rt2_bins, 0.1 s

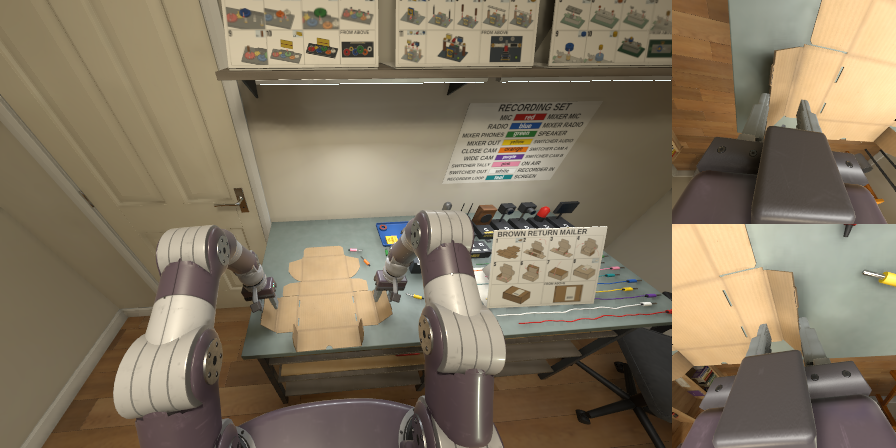R 464 -216 70, 0 10 -99, -1 -99 -10, 42. L 466 192 71, 0 -10 -99, 1 -99 10, 41. Base. Head -5 40. Camera 25 -7 789, 77 -7 -64, -8 -100 0

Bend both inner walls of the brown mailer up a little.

0 128 135 130 128 128 128 145 128 121 131 128 128 128 147 128 128 128 128 128
